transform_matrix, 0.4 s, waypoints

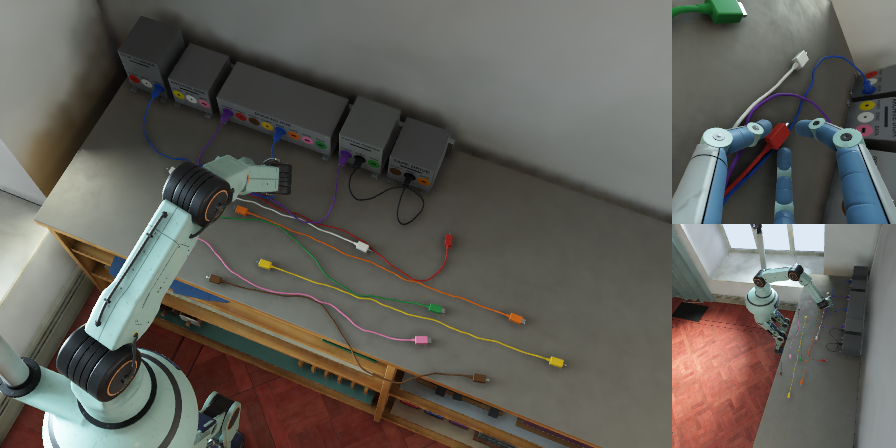R 578 58 843, 17 74 -65, 92 13 38, 32, tips 0 -24 147, 20 12 146, -21 13 147. Base. Camera -202 -557 2512, 41 15 -90, 36 -93 0
matrix: -0.367 0.915 0.167 0.578 0.663 0.131 0.737 0.058 0.653 0.381 -0.654 0.843; gripper: 0.032; thumb: 0.000 -0.024 0.147; index: 0.020 0.012 0.146; middle: -0.021 0.013 0.147
base: 0.000 0.000 0.000

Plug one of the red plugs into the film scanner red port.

matrix: -0.373 0.912 0.172 0.578 0.664 0.132 0.736 0.058 0.649 0.388 -0.654 0.838; gripper: 0.027; thumb: 0.000 -0.018 0.147; index: 0.016 0.009 0.147; middle: -0.016 0.010 0.147
